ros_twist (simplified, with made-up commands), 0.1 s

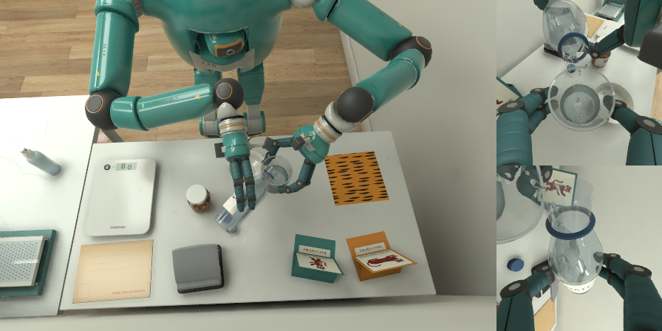R 630 53 976, 93 11 -36, 35 12 93, 47, tips 0 -35 145, 12 28 147, -12 31 147. L 552 134 926, 35 -64 -68, -88 -47 0, 65, tips 0 44 145, 12 -38 147, -12 -38 146. Camera 807 66 1572, -40 0 -92, 4 100 -2

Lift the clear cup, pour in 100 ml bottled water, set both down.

right_twist: {linear: {x: 0.000, y: 0.002, z: -0.021}, angular: {x: 0.19, y: 0.16, z: 0.00}}
right_gripper: {position: 0.033}
right_thumb: {thumb_x: 0.000, thumb_y: 0.000, thumb_z: 0.000}
right_index: {index_x: 0.000, index_y: 0.000, index_z: 0.000}
right_middle: {middle_x: 0.000, middle_y: 0.000, middle_z: 0.000}
left_twist: {linear: {x: 0.000, y: 0.000, z: 0.000}, angular: {x: 0.00, y: 0.00, z: 0.00}}
left_gripper: {position: 0.050}
left_thumb: {thumb_x: 0.000, thumb_y: 0.000, thumb_z: 0.000}
left_index: {index_x: 0.000, index_y: 0.000, index_z: 0.000}
left_middle: {middle_x: 0.000, middle_y: 0.000, middle_z: 0.000}
